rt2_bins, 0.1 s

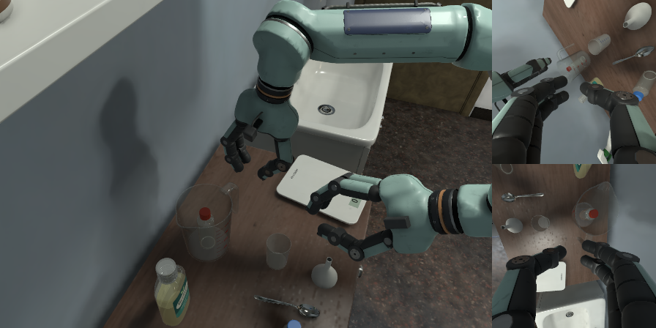R 739 -182 233, 16 3 -99, 98 -15 15, 26, tips 0 -25 176, 15 23 178, -15 23 178. L 574 -85 258, 79 -12 -60, -47 50 -73, 20, tips 0 22 177, 15 -21 178, -15 -21 178. Camera 566 332 774, 24 -67 -71, -94 -35 1

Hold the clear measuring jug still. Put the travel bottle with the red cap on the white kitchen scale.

0 133 132 126 130 127 117 211 128 128 128 128 128 128 128 128 128 133 123 125 138 123 120 221 128 128 128 128 128 128 128 128 128
